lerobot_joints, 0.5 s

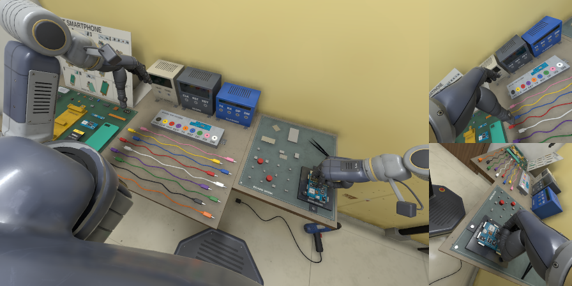R joints 67 85 -104 97 119 -60 -73, 407 -213 40, 0 0 -100, 1 100 0, 0, tips 21 44 81, 18 48 125, 6 44 75, -10 40 66, -23 38 59. L joints 84 69 -45 113 74 -103 12, 390 392 236, 0 0 -100, -100 0 0, 96, tips 15 12 123, 21 -106 124, 4 -106 125, -13 -107 122, -28 -104 102. Torso joints 519. Base. Camera 99 27 567, 52 21 -83, 37 -93 0
{"right_j1.pos": 67.3, "right_j2.pos": 85.1, "right_j3.pos": -104.5, "right_j4.pos": 96.8, "right_j5.pos": 119.5, "right_j6.pos": -60.1, "right_j7.pos": -72.8, "right_grip.pos": 0, "right_thumb_x.pos": 21.1, "right_thumb_y.pos": 43.8, "right_thumb_z.pos": 80.7, "right_index_x.pos": 17.6, "right_index_y.pos": 47.7, "right_index_z.pos": 124.5, "right_middle_x.pos": 5.9, "right_middle_y.pos": 43.5, "right_middle_z.pos": 74.6, "right_ring_x.pos": -10.0, "right_ring_y.pos": 40.0, "right_ring_z.pos": 66.3, "right_little_x.pos": -22.5, "right_little_y.pos": 38.4, "right_little_z.pos": 59.4, "left_j1.pos": 84.5, "left_j2.pos": 69.2, "left_j3.pos": -44.9, "left_j4.pos": 113.3, "left_j5.pos": 73.7, "left_j6.pos": -102.6, "left_j7.pos": 11.9, "left_grip.pos": 100, "left_thumb_x.pos": 15.0, "left_thumb_y.pos": 12.0, "left_thumb_z.pos": 123.1, "left_index_x.pos": 21.1, "left_index_y.pos": -105.7, "left_index_z.pos": 124.2, "left_middle_x.pos": 4.0, "left_middle_y.pos": -106.2, "left_middle_z.pos": 125.3, "left_ring_x.pos": -12.5, "left_ring_y.pos": -106.9, "left_ring_z.pos": 121.5, "left_little_x.pos": -28.2, "left_little_y.pos": -104.4, "left_little_z.pos": 102.2, "t1.pos": 519.2, "forward.pos": 0.0, "left.pos": 0.0, "turn_left.pos": 0.0}

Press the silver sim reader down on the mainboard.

{"right_j1.pos": 67.5, "right_j2.pos": 85.4, "right_j3.pos": -104.2, "right_j4.pos": 97.9, "right_j5.pos": 119.2, "right_j6.pos": -59.9, "right_j7.pos": -71.7, "right_grip.pos": 0, "right_thumb_x.pos": 21.1, "right_thumb_y.pos": 43.7, "right_thumb_z.pos": 80.6, "right_index_x.pos": 16.8, "right_index_y.pos": 48.0, "right_index_z.pos": 125.0, "right_middle_x.pos": 6.0, "right_middle_y.pos": 44.0, "right_middle_z.pos": 74.7, "right_ring_x.pos": -9.9, "right_ring_y.pos": 39.8, "right_ring_z.pos": 66.5, "right_little_x.pos": -22.5, "right_little_y.pos": 38.4, "right_little_z.pos": 59.3, "left_j1.pos": 84.5, "left_j2.pos": 69.2, "left_j3.pos": -44.9, "left_j4.pos": 113.3, "left_j5.pos": 73.7, "left_j6.pos": -102.6, "left_j7.pos": 11.8, "left_grip.pos": 100, "left_thumb_x.pos": 15.0, "left_thumb_y.pos": 12.0, "left_thumb_z.pos": 123.1, "left_index_x.pos": 21.1, "left_index_y.pos": -105.7, "left_index_z.pos": 124.2, "left_middle_x.pos": 4.0, "left_middle_y.pos": -106.2, "left_middle_z.pos": 125.3, "left_ring_x.pos": -12.5, "left_ring_y.pos": -106.9, "left_ring_z.pos": 121.5, "left_little_x.pos": -28.2, "left_little_y.pos": -104.4, "left_little_z.pos": 102.2, "t1.pos": 519.2, "forward.pos": -0.1, "left.pos": 0.0, "turn_left.pos": 0.0}
